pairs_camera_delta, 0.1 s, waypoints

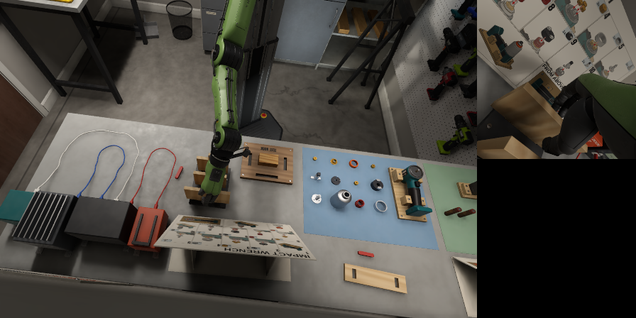R -108 114 877, -40 40 83, -11 88 -47, 42, tips 15 17 125, 24 74 126, 6 74 125, -10 40 66. Base. Camera 940, 7 -47 -88

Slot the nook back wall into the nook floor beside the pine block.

position x=+0 y=+0 z=+0 rotation rx=+0.1 ry=-0.1 rz=+0.1 grip=-16 thumb thumb_x=+0 thumb_y=+8 thumb_z=+0 index index_x=+0 index_y=-10 index_z=+0 middle middle_x=+0 middle_y=-8 middle_z=+0 ring ring_x=+0 ring_y=+0 ring_z=+1 | base forward=+0 left=+0 turn_left=+0.0
